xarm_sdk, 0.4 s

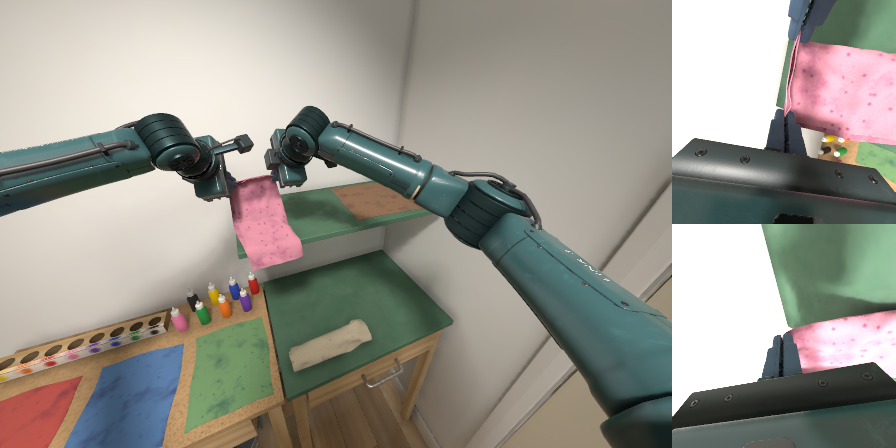R 677 14 1288, 75 34 -57, -57 -10 -81, 2. L 659 118 1282, 81 -12 -57, -58 -10 -81, 3. Base. Head -12 30. Camera 118 -19 1461, 85 -18 -50, -21 -98 0
right.set_servo_cartesian([676.9, 13.7, 1287.6, -125.1, 6.9, -70.1])
right.set_gripper_position(18)
left.set_servo_cartesian([658.9, 118.3, 1281.8, -125.3, -8.6, -92.3])
left.set_gripper_position(20)
base.move(0.0, 0.0, 0.0)
head.move(-12.0, 30.1)

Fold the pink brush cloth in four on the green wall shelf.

right.set_servo_cartesian([684.9, 15.6, 1287.6, -125.2, 7.0, -70.1])
right.set_gripper_position(0)
left.set_servo_cartesian([668.3, 121.0, 1282.6, -125.4, -9.0, -92.3])
left.set_gripper_position(0)
head.move(-12.0, 30.2)
